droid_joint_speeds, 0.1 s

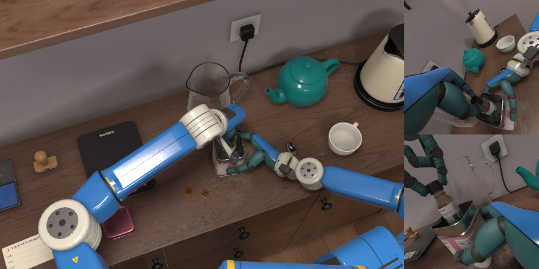R joints 7 66 -38 112 131 5 3, 529 -192 52, 28 90 -34, 95 -30 0, 69, tips 15 5 124, 21 89 125, 4 89 125. L joints 83 21 -67 87 71 -60 24, 529 -189 178, 0 0 -100, -49 87 0, 8, tips 16 -31 125, 15 -63 125, 6 -45 63. Torso joints 581. Base. Camera 73 118 1297, 39 -20 -90, -44 -90 0

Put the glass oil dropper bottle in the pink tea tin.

[-0.02, -0.02, 0.02, -0.02, -0.02, -0.02, -0.01, 0.44, 0.000, 0.000, 0.000, 0.000, 0.000, 0.000, 0.000, 0.000, 0.000, -0.18, -0.05, -0.26, -0.04, -0.21, 0.28, 0.06, 1.00, 0.000, 0.000, 0.000, 0.000, 0.000, 0.000, 0.000, 0.000, 0.000, 0.006, 0.000, 0.000, 0.00]
